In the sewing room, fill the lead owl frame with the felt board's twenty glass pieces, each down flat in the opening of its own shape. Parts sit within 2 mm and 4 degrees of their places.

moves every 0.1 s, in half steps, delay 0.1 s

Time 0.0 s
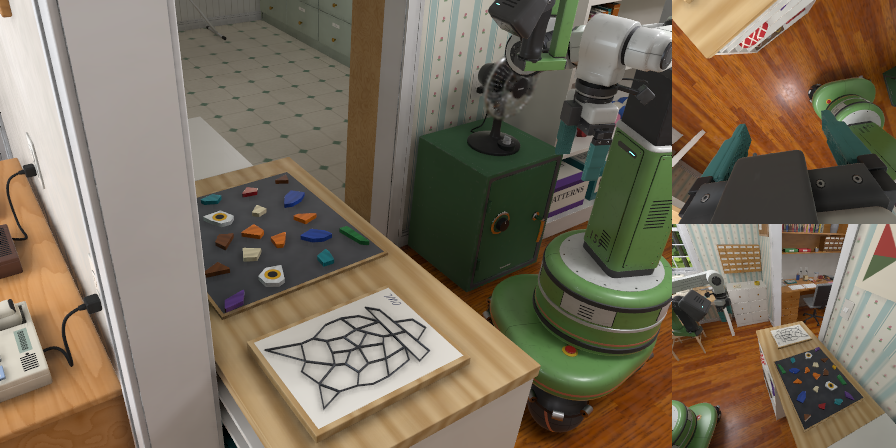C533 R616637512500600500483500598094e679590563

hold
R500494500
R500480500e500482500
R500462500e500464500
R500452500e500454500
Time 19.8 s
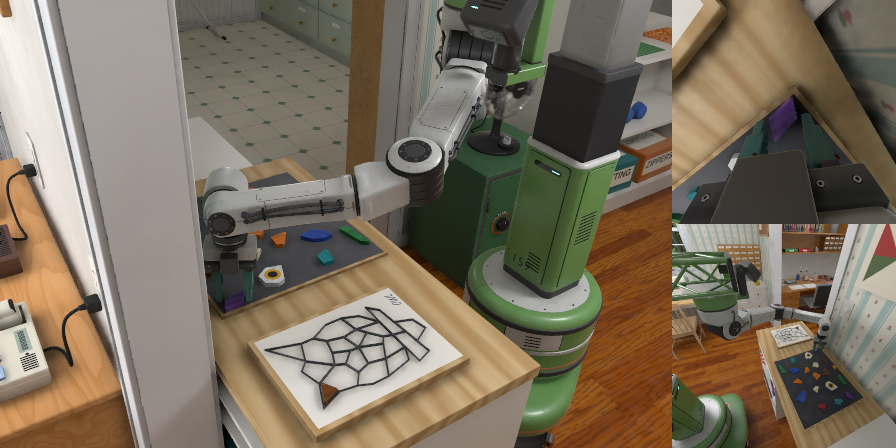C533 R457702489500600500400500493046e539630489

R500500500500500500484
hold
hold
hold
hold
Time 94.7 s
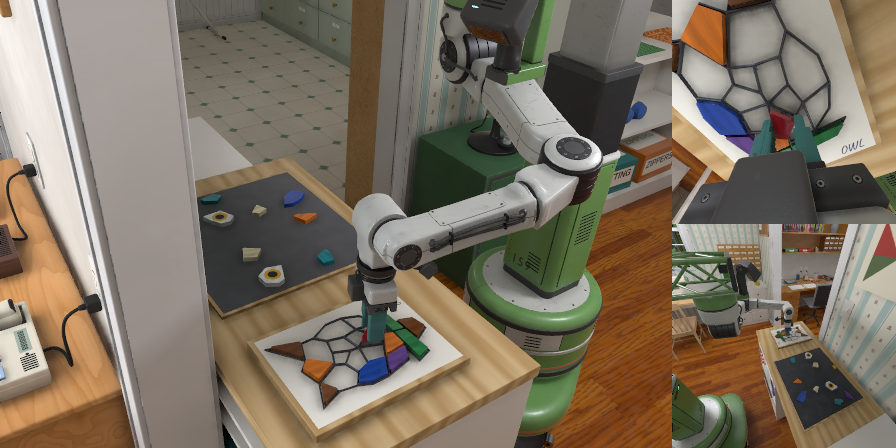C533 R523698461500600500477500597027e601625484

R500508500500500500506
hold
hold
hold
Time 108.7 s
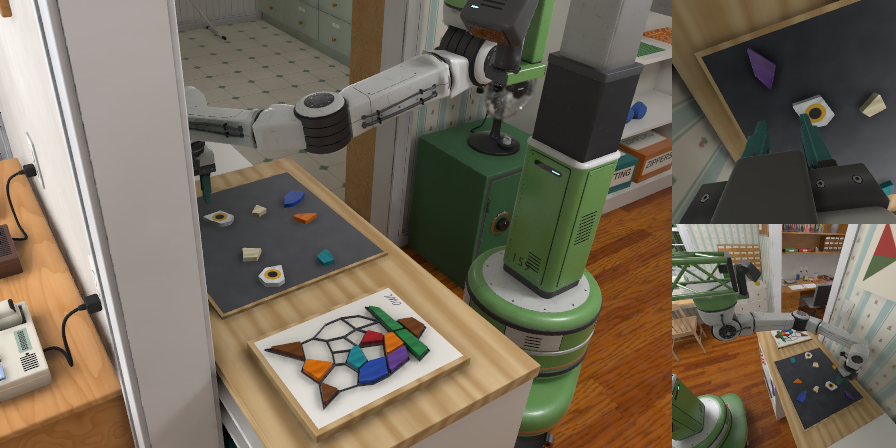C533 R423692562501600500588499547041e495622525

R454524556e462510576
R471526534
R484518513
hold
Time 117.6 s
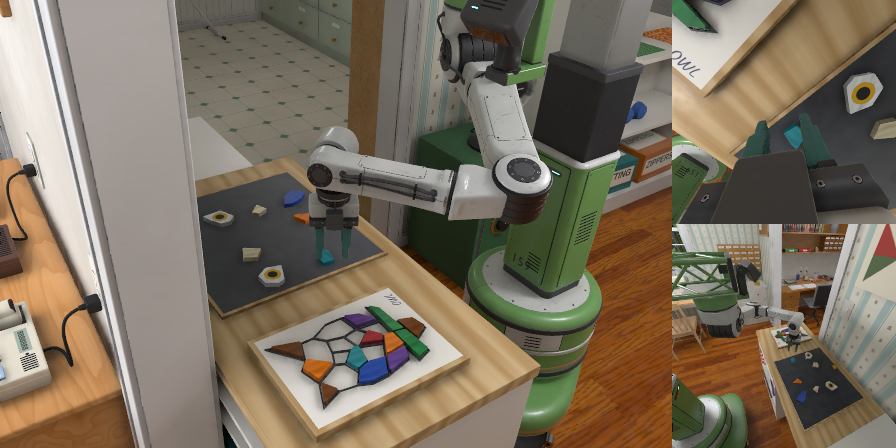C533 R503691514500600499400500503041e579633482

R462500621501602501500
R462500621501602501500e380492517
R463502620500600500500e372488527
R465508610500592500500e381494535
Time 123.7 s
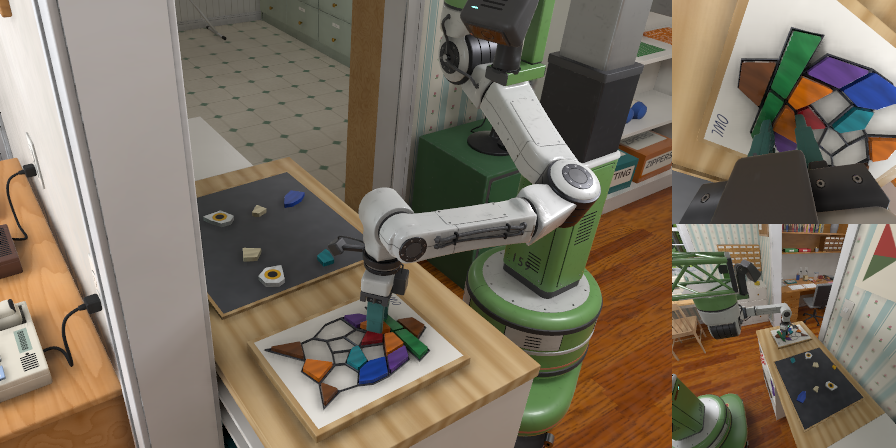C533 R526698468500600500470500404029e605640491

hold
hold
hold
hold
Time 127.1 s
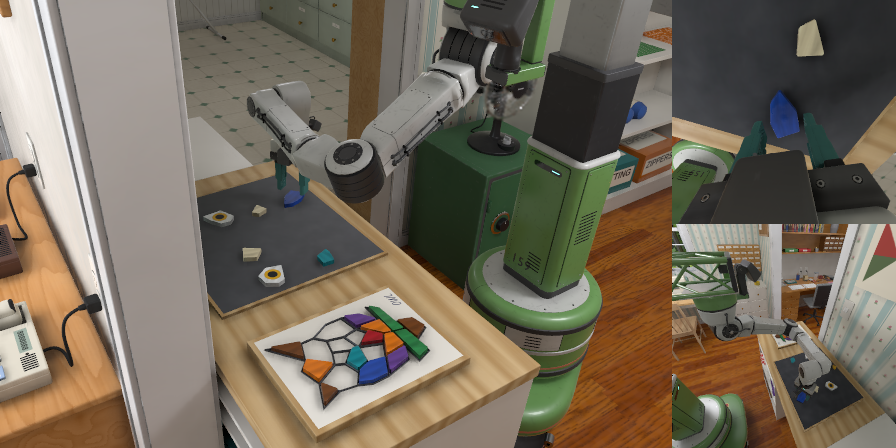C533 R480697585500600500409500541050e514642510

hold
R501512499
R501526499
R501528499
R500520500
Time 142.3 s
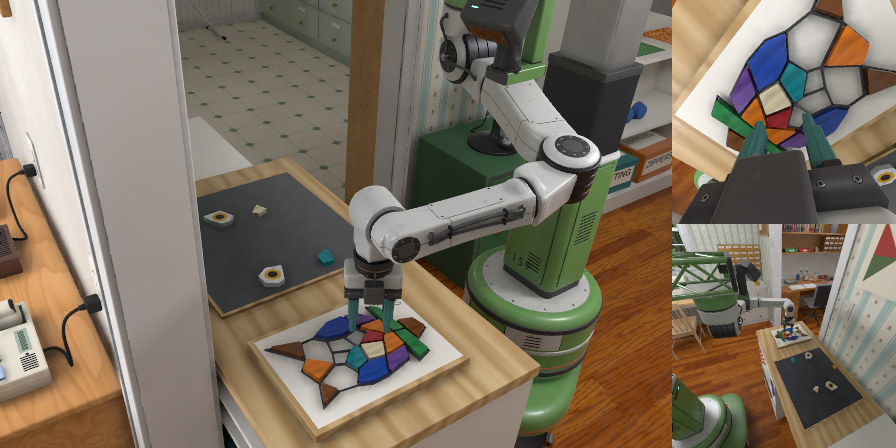C533 R520691464500600500400500503047e600623483

R469498606500528500500e486502497
R466500611500530500500e476506495
R467500613501530499500e468506492
R467500613501530499500e458506491
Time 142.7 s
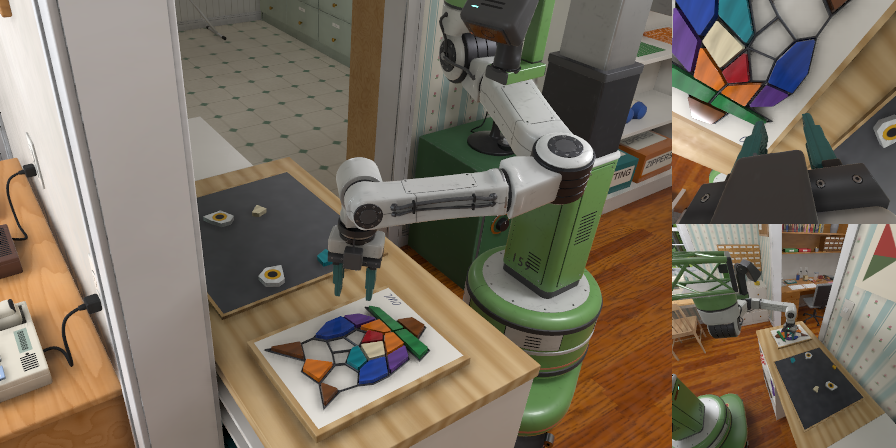C533 R513691487500600500403500524047e595623482

R469498611500530500500e453510492
R469500611501528501500e444510494
R469502608501528501500
R472508600501526499500
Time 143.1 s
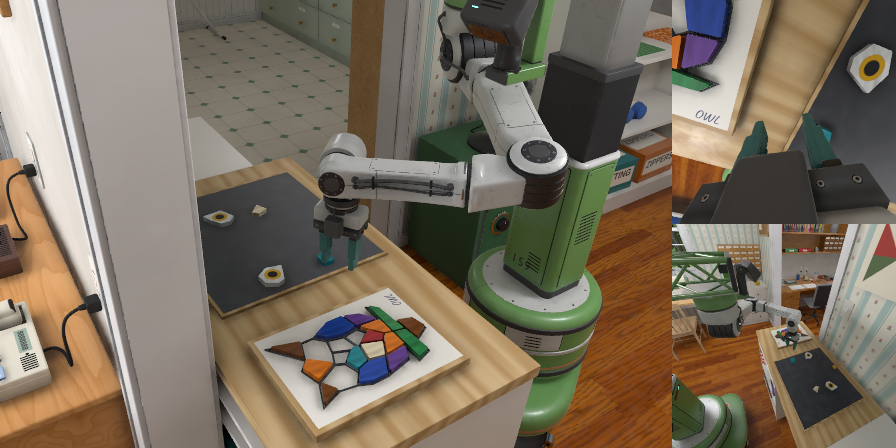C533 R506691510500600500410500544047e583625481

R475516586501524499500
R482524562500516500500
R490526538500510500500
R496518518
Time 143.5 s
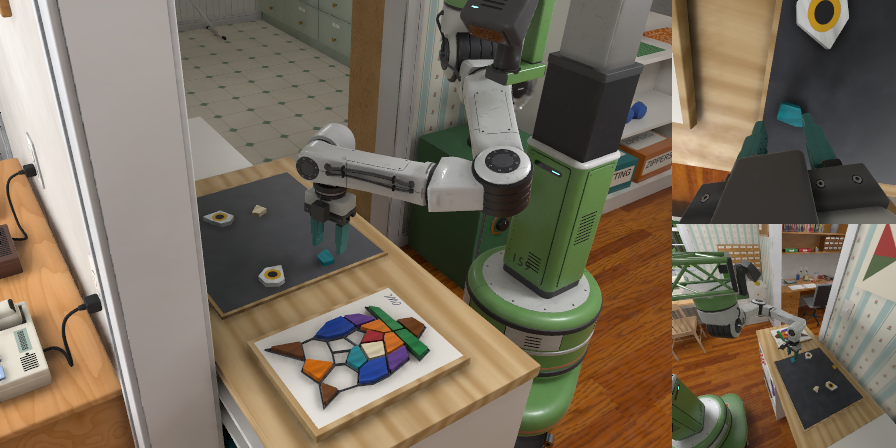C533 R503695523500600500416500555047e574629481

hold
hold
hold
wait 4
R500514497
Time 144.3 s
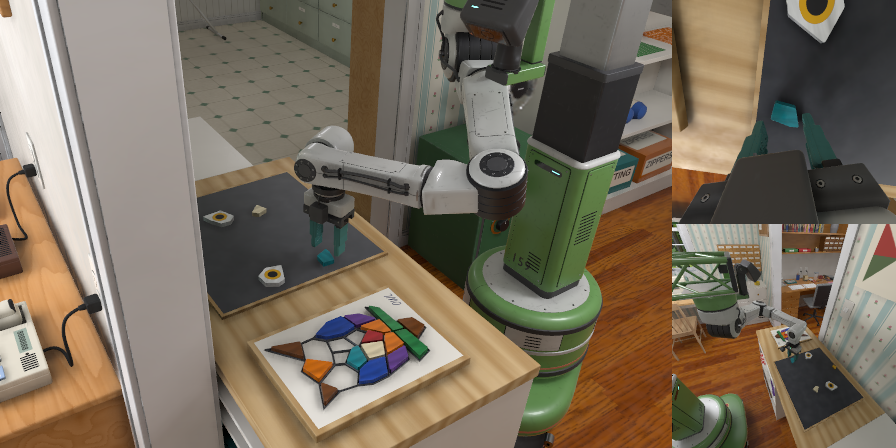C533 R502697525500600500417500556047e572631482

R499526499
R500528500e500508503
R501520501
R500510500
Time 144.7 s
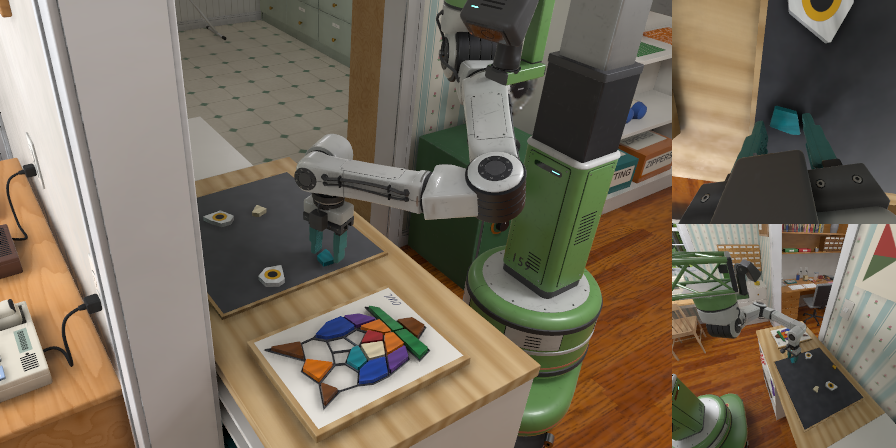C533 R502702524500600500417500556047e572632482

hold
hold
R501500501500502500485
hold
hold
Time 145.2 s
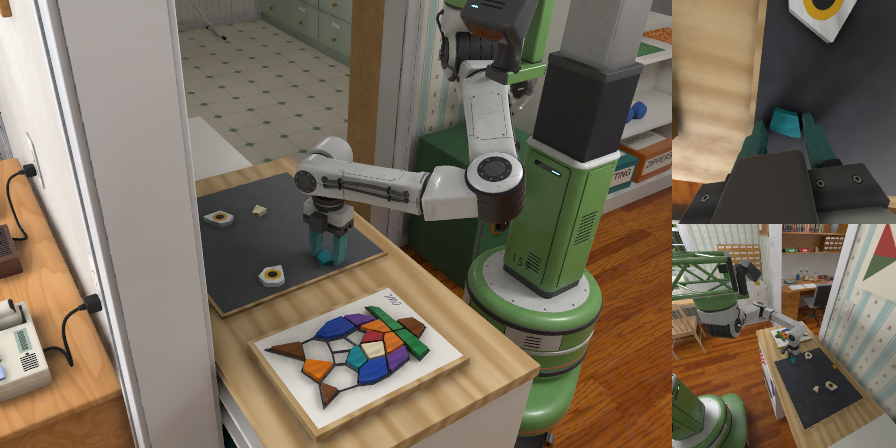C533 R502702525500600500417500556047e572633482

hold
hold
hold
hold
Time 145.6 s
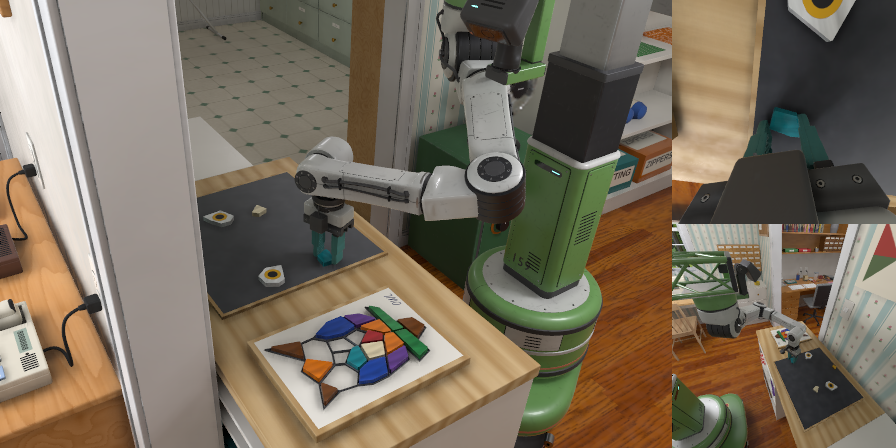C533 R502702525500600500417500556036e572633482

R500498500500500500494
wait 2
R500500500
R500498500
R500486500
R500472497
R502460487500508500500
R505454470500522500500
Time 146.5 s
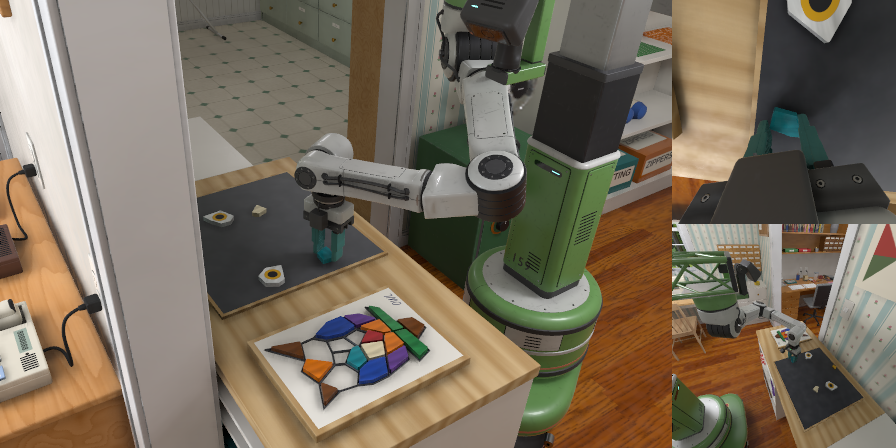C533 R502699524500600500418500557036e573630481

R506460441500542500500
R508472414500560500500e541442488
R511486400500570500500e543446492
R511496394500576500500e542468498
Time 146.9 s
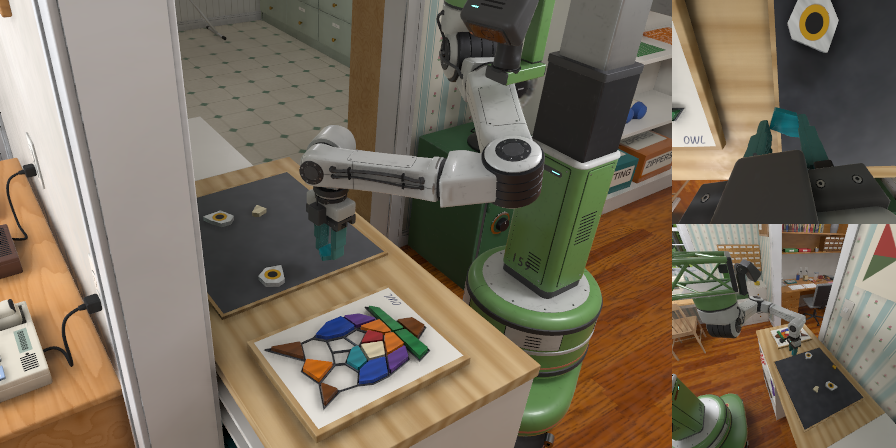C533 R504691510500600500442500581036e580619479

R511500391500578500500e541504505
R511500391499578501500e537512506
R511500391499578501500
R513500387499582501500
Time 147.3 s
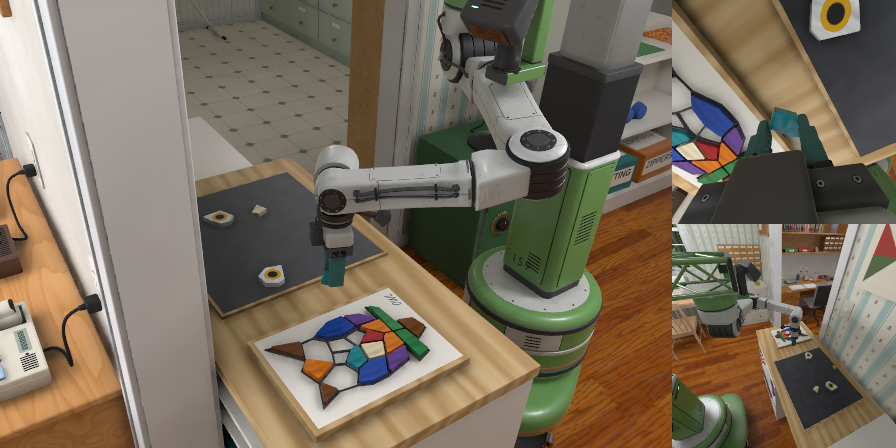C533 R506691487500600500495500600036e588619480

R513502384500584500500
R513506390497580500500
R510512404497570500500e490498498
R508520431497552500500e487502498
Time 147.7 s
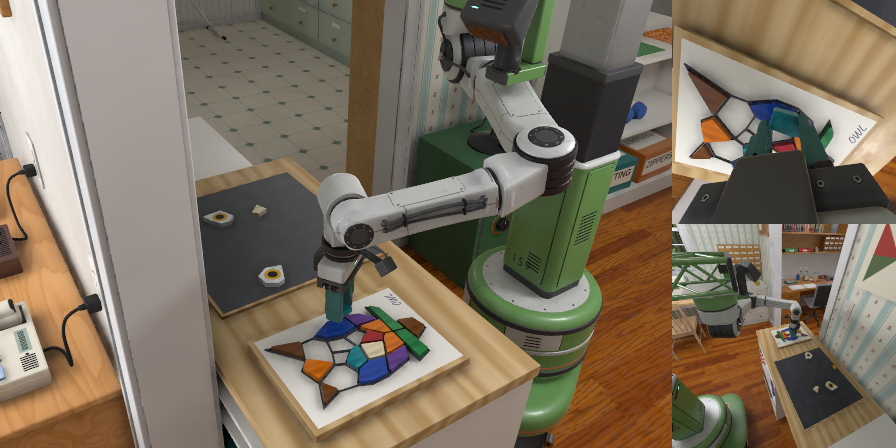C533 R509692463500600500551500586036e588618480

R503522458500534500500e489508500
R502514482500516500500e494506500
R500504494
hold
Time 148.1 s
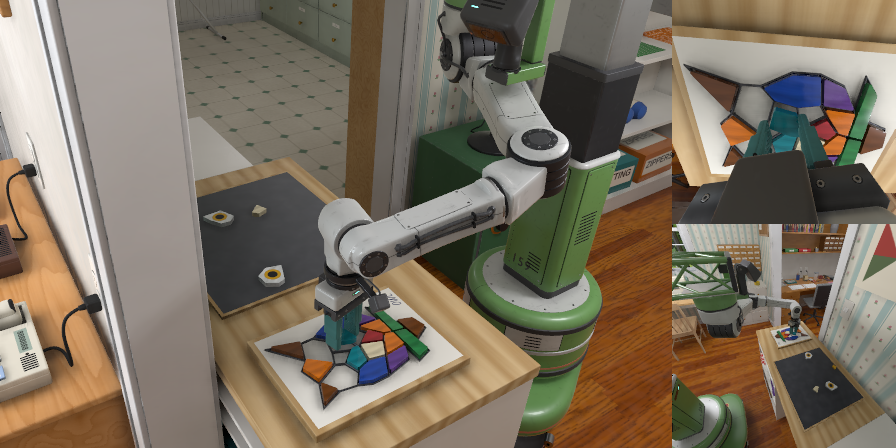C533 R510696455500600500567500574036e586619480

hold
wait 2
R500500503
hold
hold
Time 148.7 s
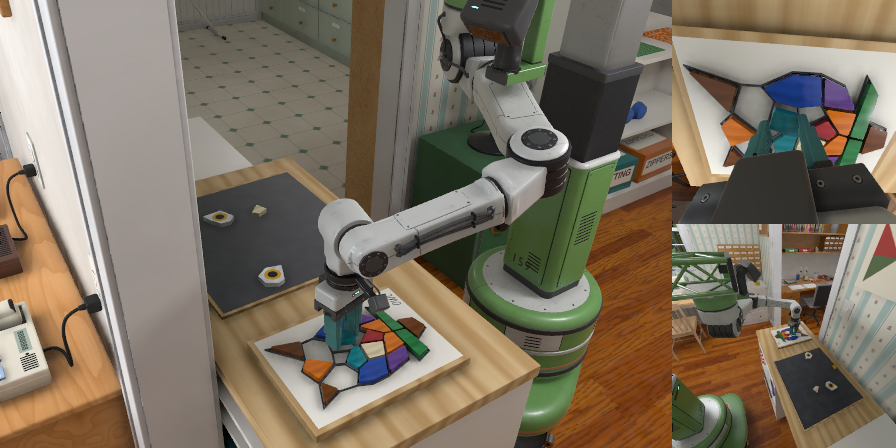C533 R510696455500600500567500574036e586619480

R499498501
R499498501500502500500
R500500500
R500506500
R500512500
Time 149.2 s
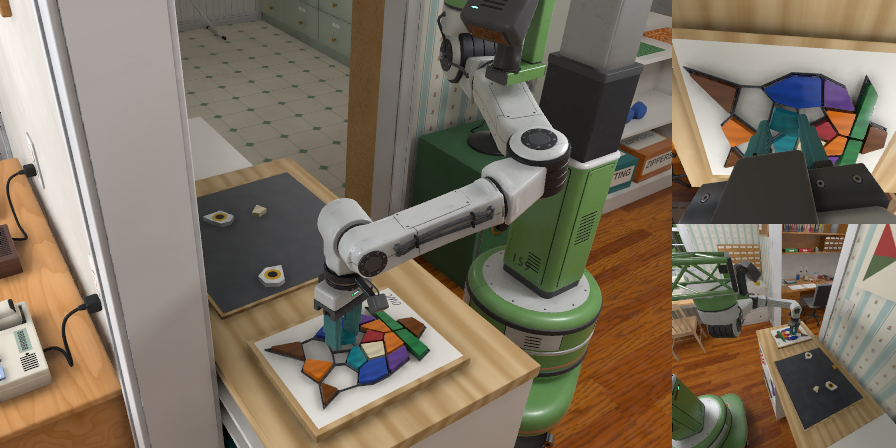C533 R509696455500600500568500573036e586619480

R500516500
R500514500500500500510
R500510500500500500506
hold
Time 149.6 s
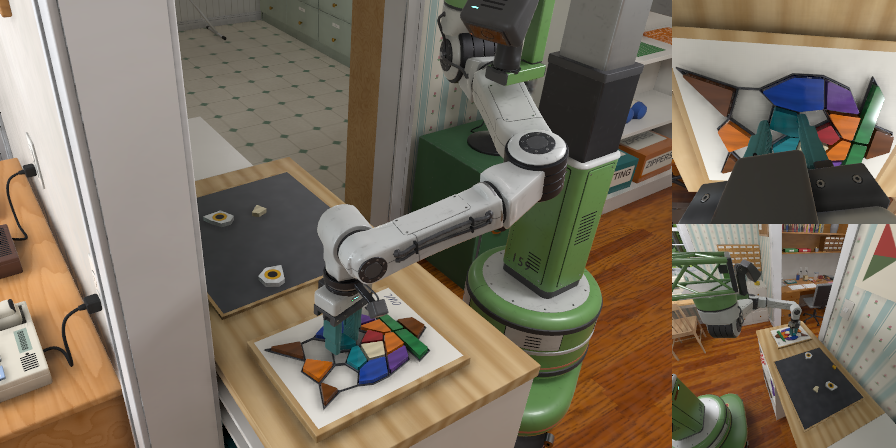C533 R509699455500600500568500573036e586621480

hold
hold
hold
hold
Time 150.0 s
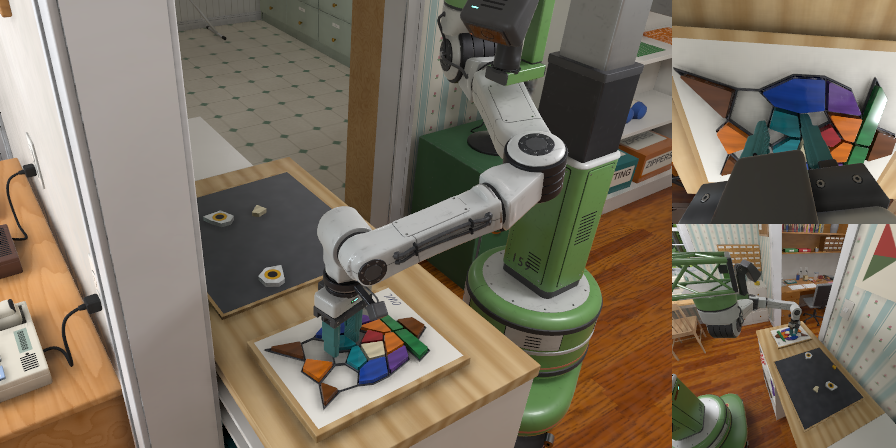C533 R509699455500600500568500573042e586621480

hold
R501488501
R500476503
R496468513
R487466530
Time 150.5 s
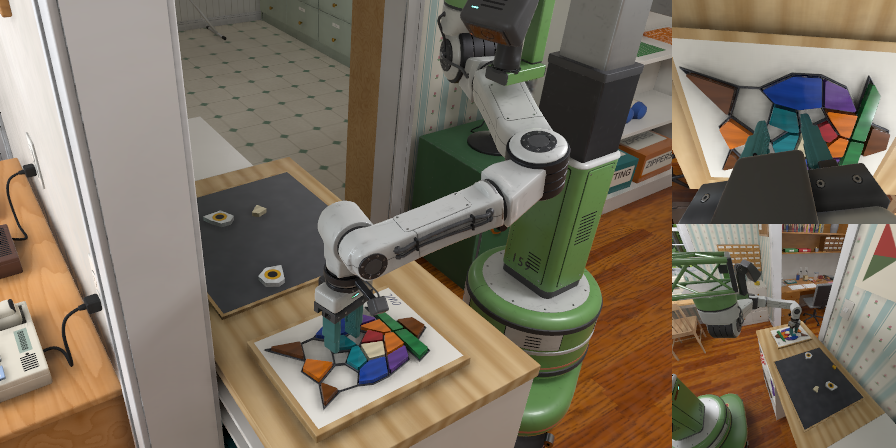C533 R509695456500600500568500573042e586619480

R475472555500498500500
R465482579500496500500e486510500
R456490601500496500500e476522501
R450496612500494500500e463518500
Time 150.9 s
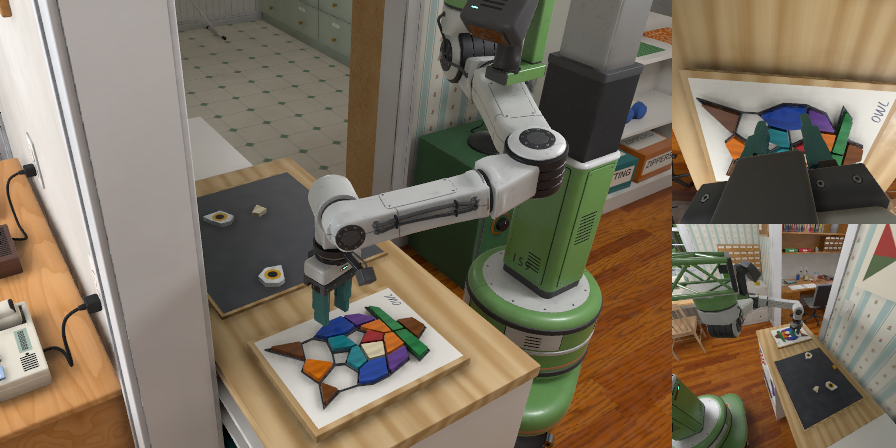C533 R502691472500600500566500575042e584620480

R449500617500494500500e451510498
R449500620500494500500e441510499
R449498620501494499500e432512502
R449500620e425516506
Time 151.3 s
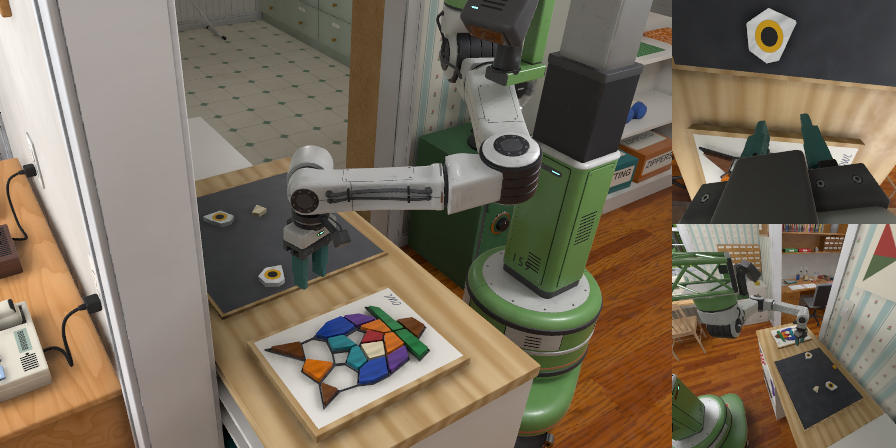C533 R493691494500600499563501577042e575622479

R449500620501496501500e418512510
R449500620501494501500
R448498618500494500500
R448498618500494500500
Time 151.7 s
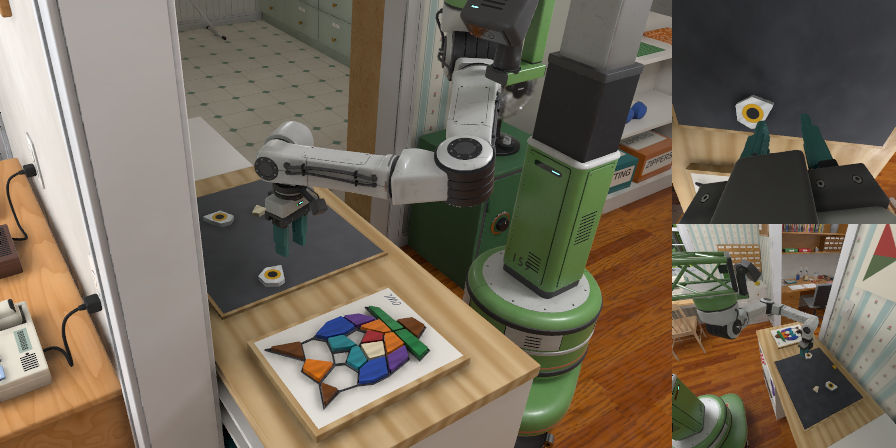C533 R480691522500600500560500580042e552626483

R449500620500494500500e398510535
R450500618500494500500
R449500620500496500500
R449502617501496501500
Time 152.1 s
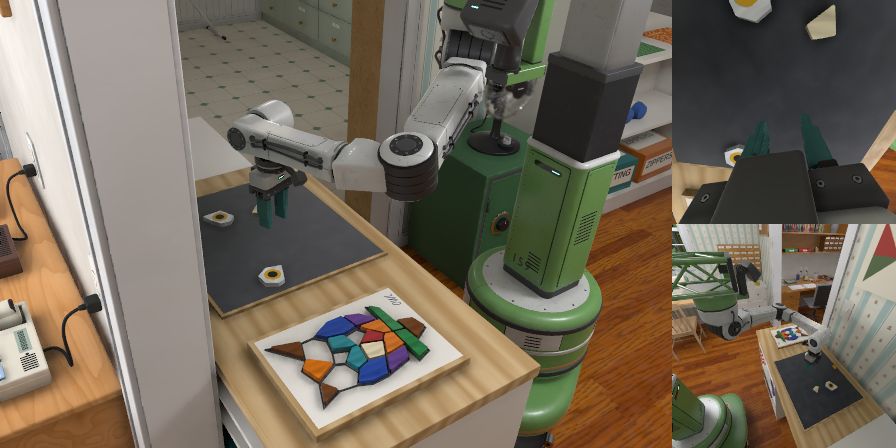C533 R469691548500600499557500583042e530628492

R455510605501494501500e414512561
R462516590
R472522566500498500500
R483526539500498500500
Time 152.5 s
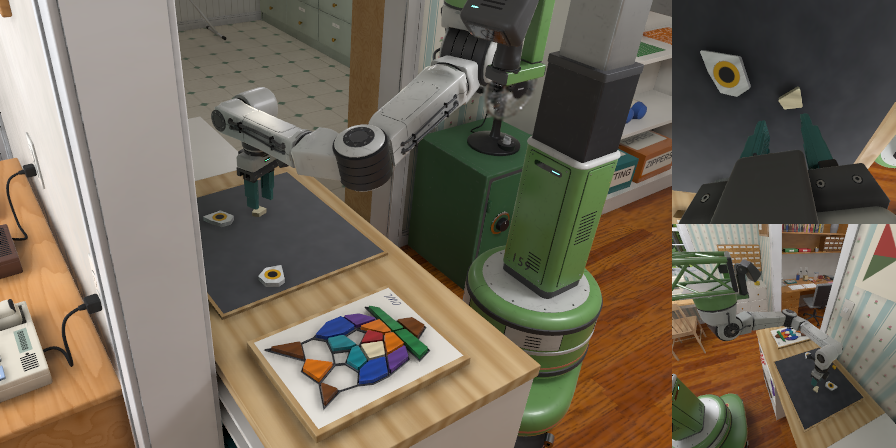C533 R461694567500600500554500584042e514631505

R493518518
hold
hold
hold
hold
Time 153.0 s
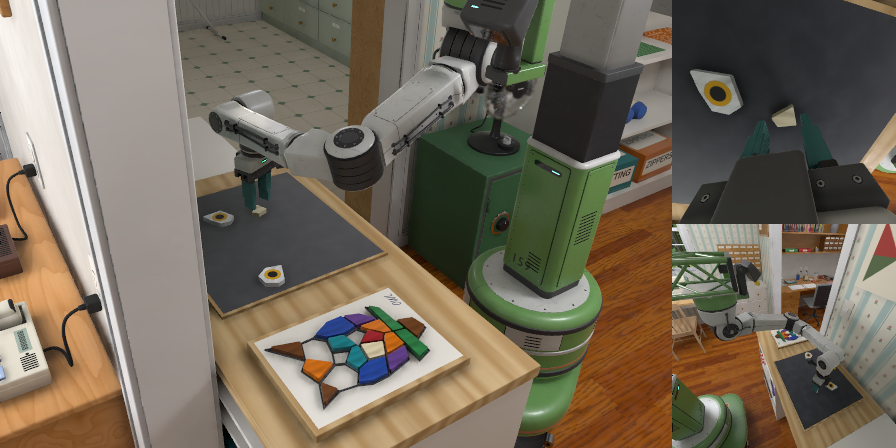C533 R460697569500600500554500584042e513633507

hold
R500500497
hold
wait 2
R500512503
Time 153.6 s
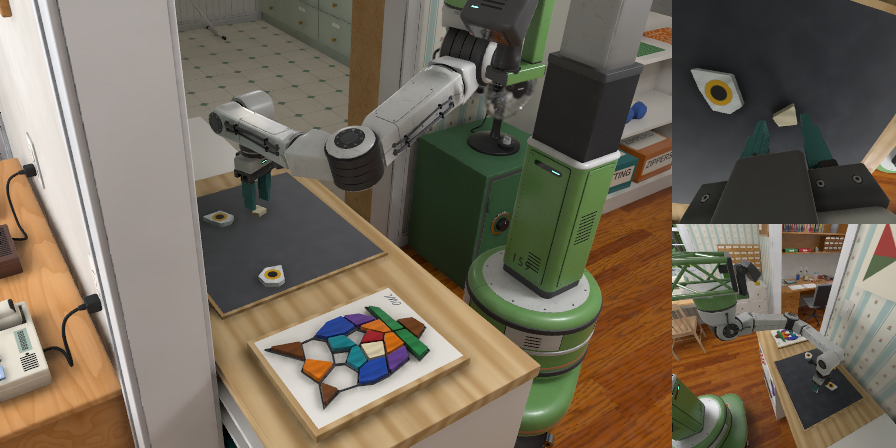C533 R460697569500600500554500584042e513633506

R500524503
R501526501
R501518499
hold
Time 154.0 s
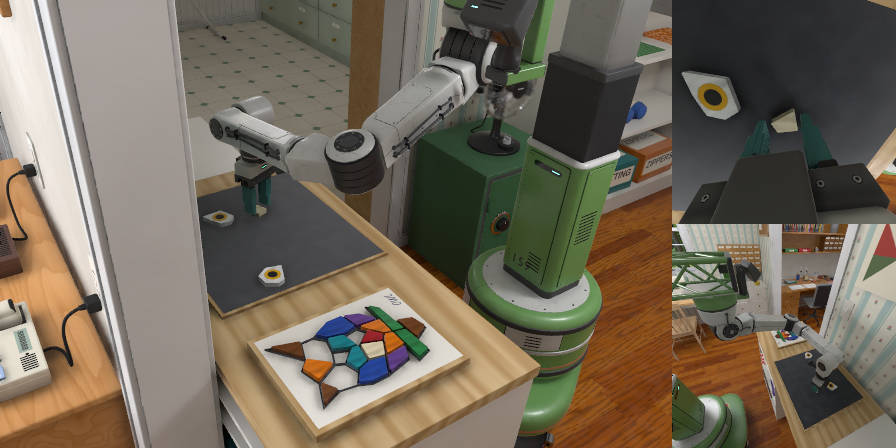C533 R460701569500600500554500584042e514636507

R500502500
R500500500500500500486
hold
hold
hold
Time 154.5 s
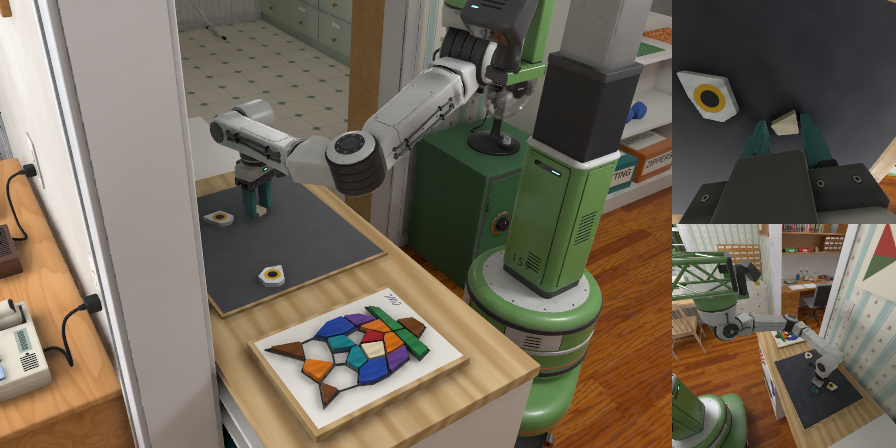C533 R460702569500600500553500584042e514636507

hold
hold
hold
R500498500500500500494
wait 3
R501486501
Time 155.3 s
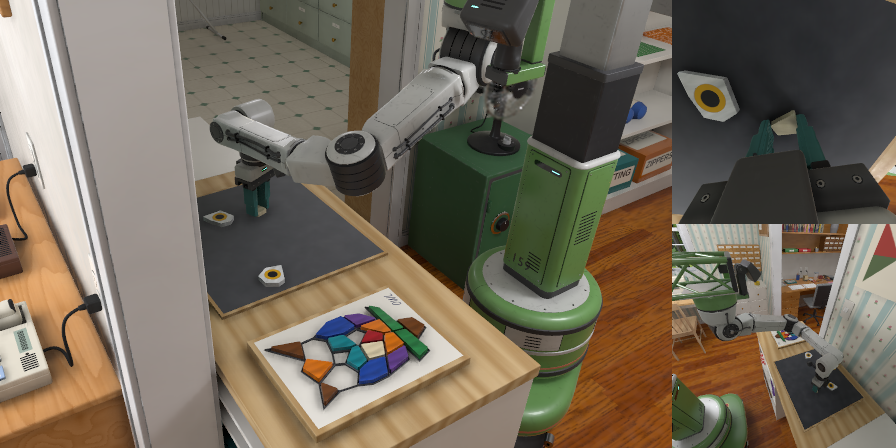C533 R460702569500600500553500584032e514636507

R501472499500498500500
R506458489500490500500e504476485
R513454476500480500500
R528462451500462500500
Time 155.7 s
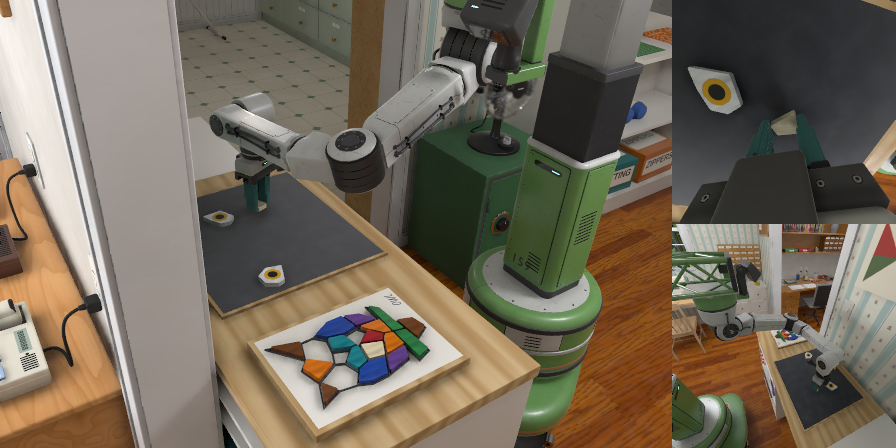C533 R461695567500600500549500587032e515632504

R539474426500442500500
R549488404500426500500e588508442
R557496395500416500500e601510443
R559500389501412499500e610514449
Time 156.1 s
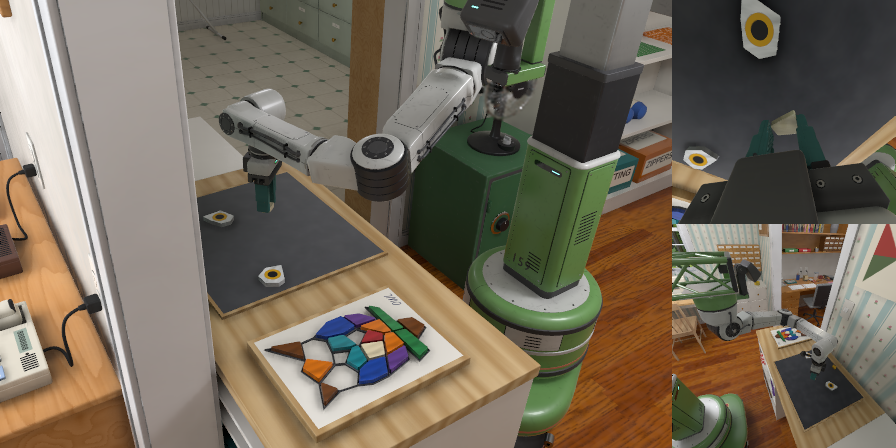C533 R468691553499600500514500599032e527633496

R559500389501412499500e611516459
R558498390499412499500e608512467
R558498390499412499500e606514477
R559500389500412500500e606514486
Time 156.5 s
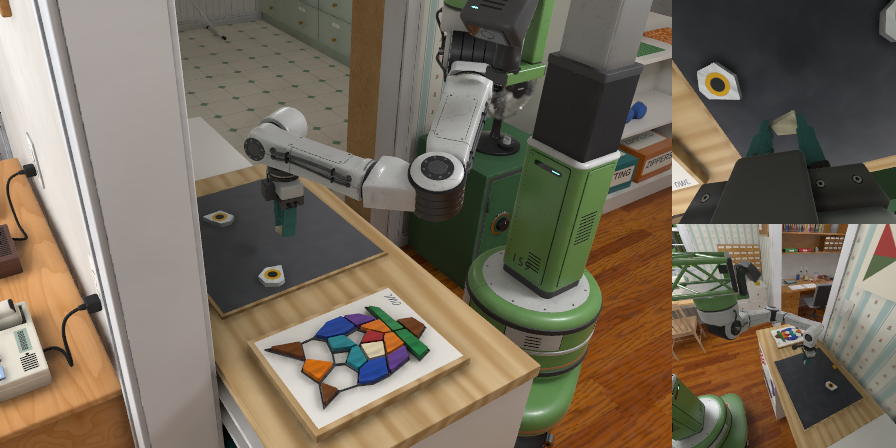C533 R482691527500600500444500583032e556636485

R559500389500412500500e602514493
R559500389500412500500e593510498
R558500390499412499500e583510503
R559498389499412499500e576510507
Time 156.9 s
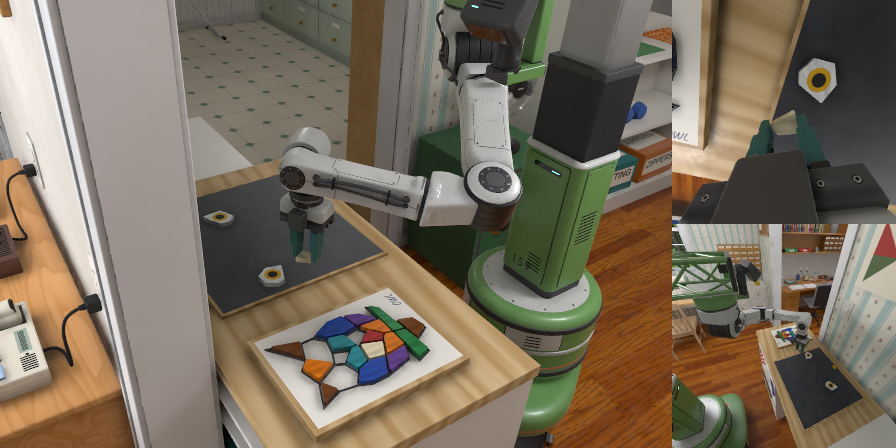C533 R493691506500600500408499539032e573639484

R559500389500412500500e569510511
R558500388500412500500e561506511
R557502392500414500500e549506511
R552506402499422499500e538506510
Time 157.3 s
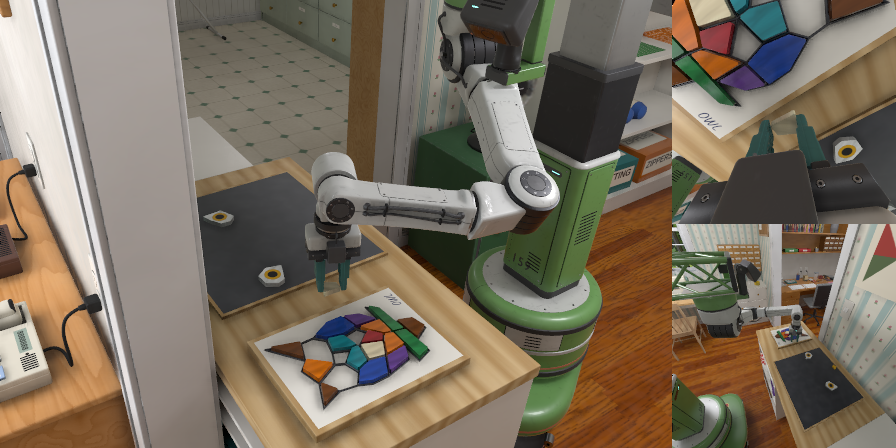C533 R507691479500600501406500467032e590641487

R545512414499432499500e527508510
R532518438499452499500e515508507
R520522463499470501500e508510506
R510514485499486501500
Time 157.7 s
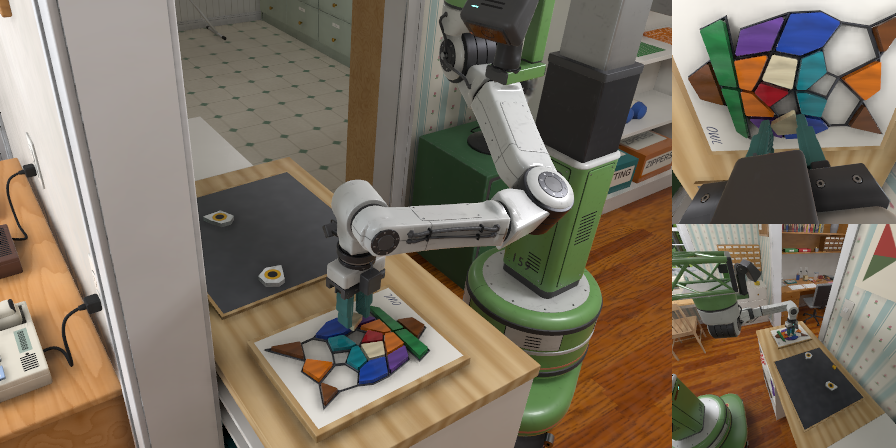C533 R516694464500600501429501430032e594643489

hold
hold
hold
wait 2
R499500501
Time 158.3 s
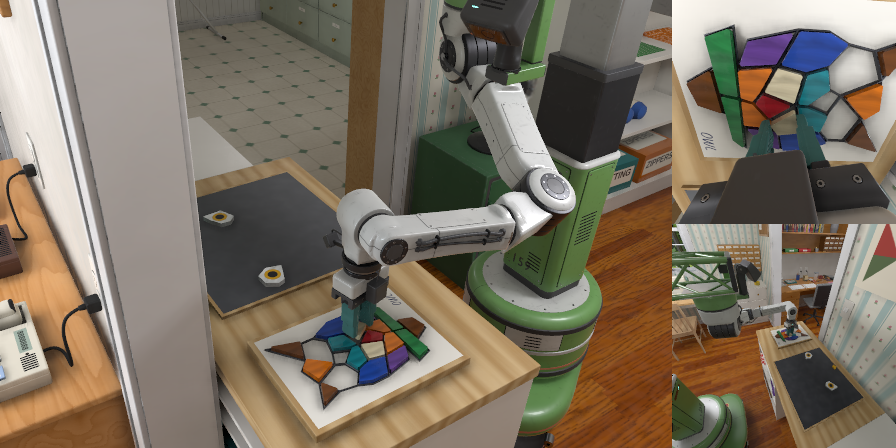C533 R516695462500600500432500427032e595643489

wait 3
R500506500
R500512500
R500514500
R500508500500500500510
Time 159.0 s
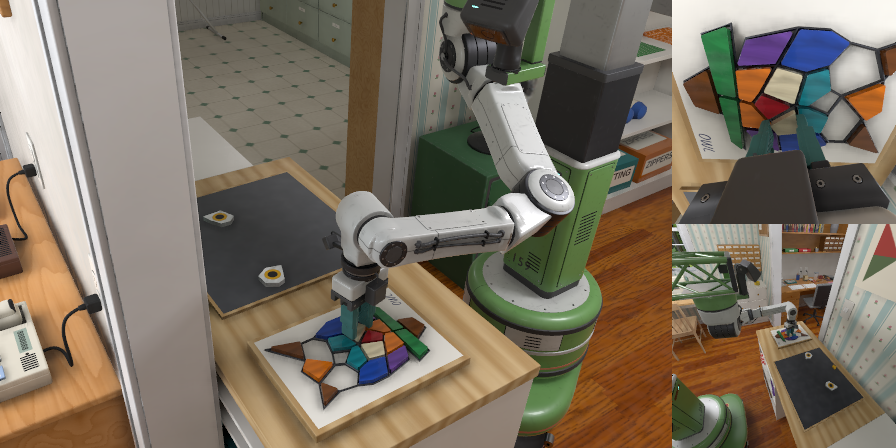C533 R516697462500600500432500427032e594644489

R500504500500500500506
hold
hold
hold
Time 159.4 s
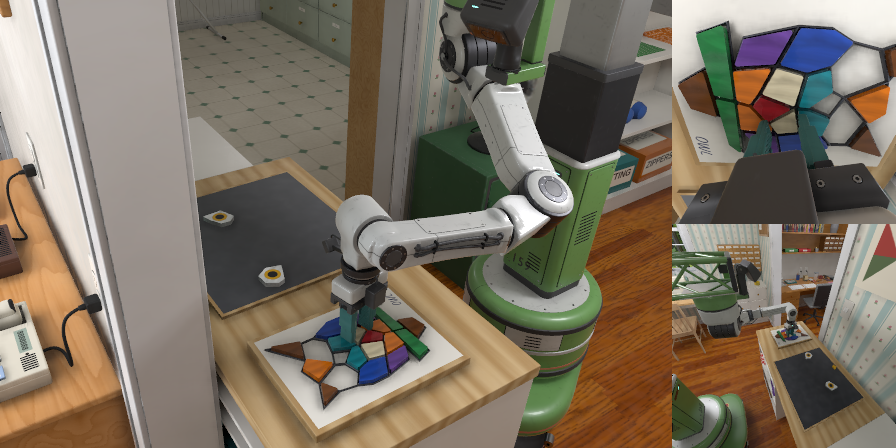C533 R516698462500600500432500427042e594645490

hold
hold
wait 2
R501488501
R500476503499502499518
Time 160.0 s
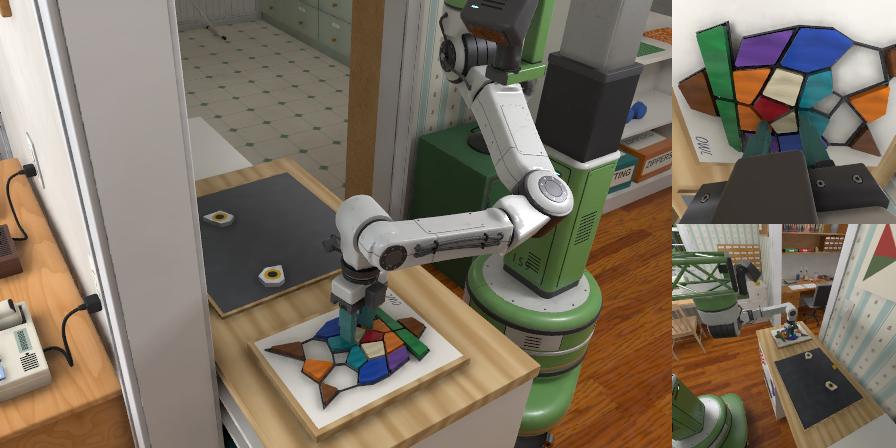C533 R516698462500600500432500427038e594645490

R491472511499508499500
R480472525500520500500
R463478548500540500500
R445484567500558500500e463486485
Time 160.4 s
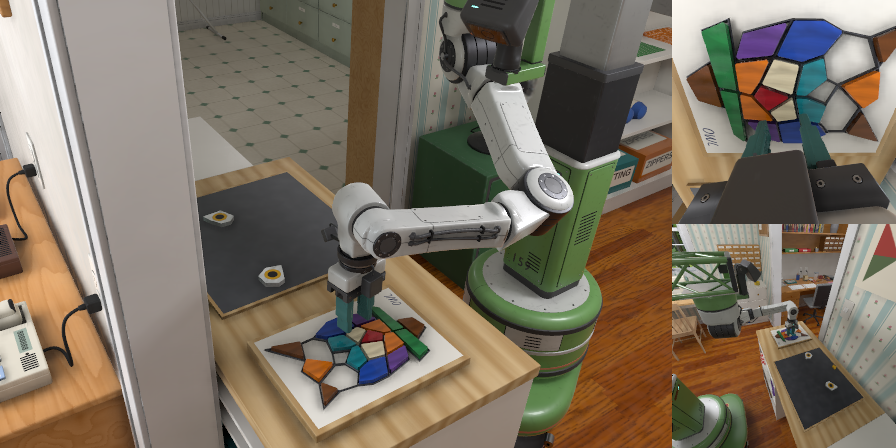C533 R513692466500600500424500435049e592642488

R431494587500574500500e448484484
R424496597501584499500e434488486
R419500604501588499500e422490489
R418500602501588501500e417488492
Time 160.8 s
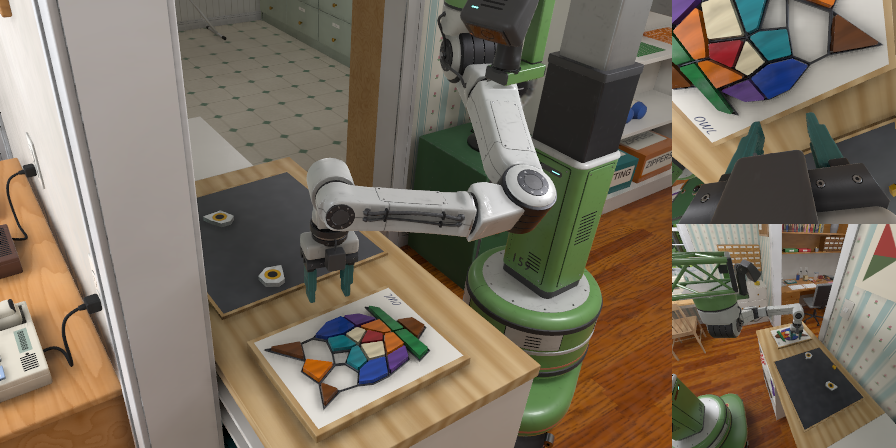C533 R498691485500600500401500485056e578639485

R419500601501588501500e410488496
R418498602500588500500e401486502
R419500604500588500500e397486509
R419498604500588500500e395484516
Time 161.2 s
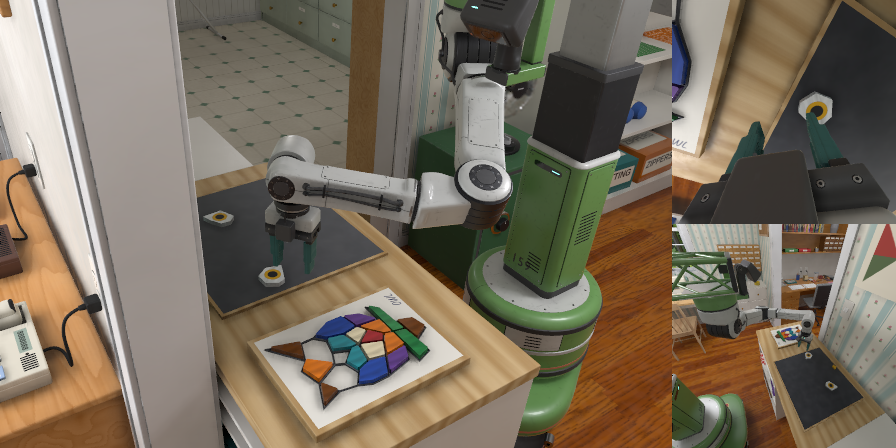C533 R481691507500600500413500549056e557636485

R421498602500586500500e392484524
R418500602501586501500e394484531
R418500602501588501500e392484541
R419500601500588500500e392482549
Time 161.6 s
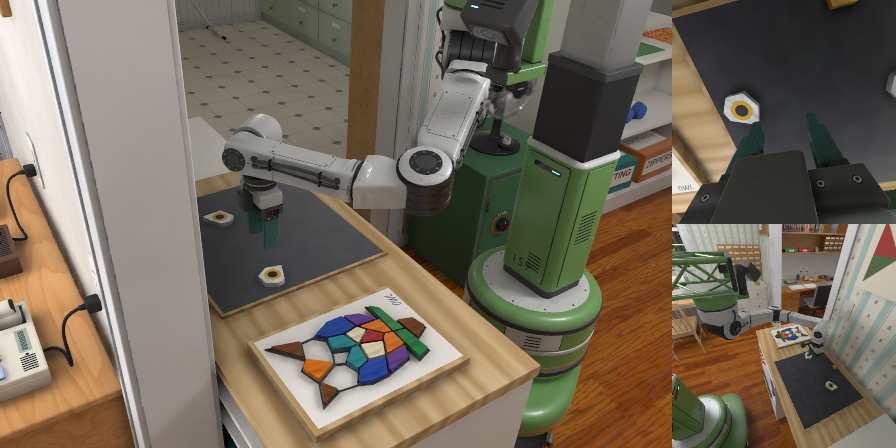C533 R464691528500600500460500592056e534632492

R419500604500588500500e395482558
R421502602501588501500e400484567
R428508592501580501500e414488567
R438516577500568503500
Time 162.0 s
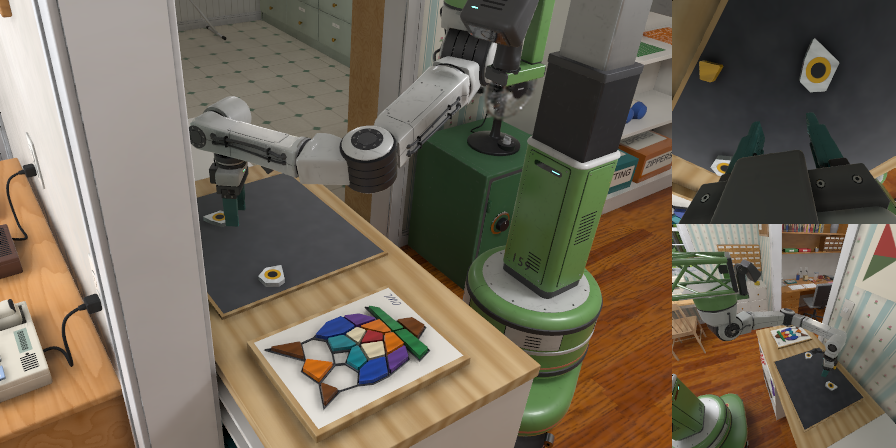C533 R449691547501600500516500599056e517630502

R455524555499548501500
R473526532500528500500
R488516514501514501500
hold
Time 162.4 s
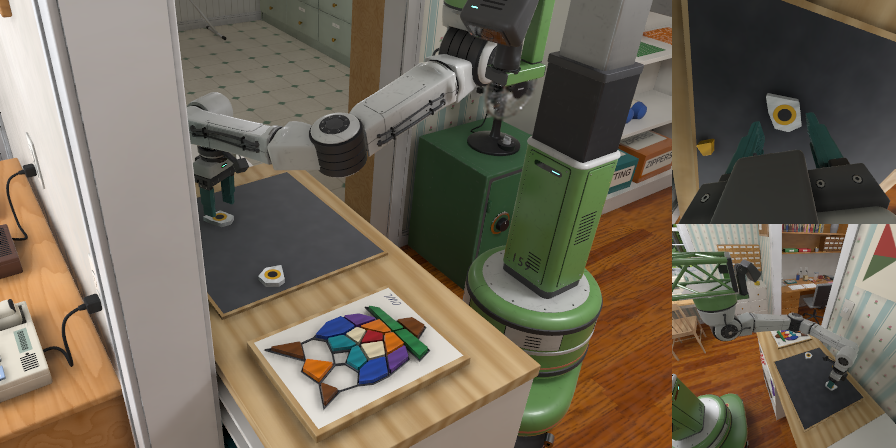C533 R438697560501600500552500585056e505630513

R500500500
R500500500
hold
hold
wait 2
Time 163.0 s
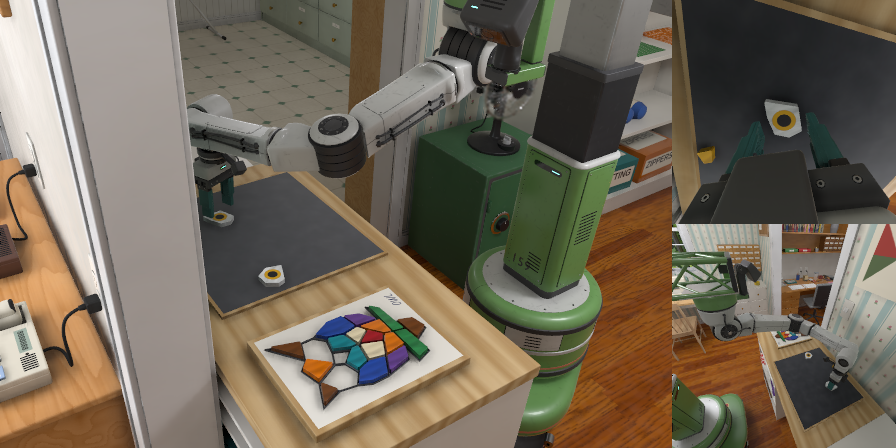C533 R438697561500600500553500585056e506630513

R501500499
hold
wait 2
R500512500
R500524500
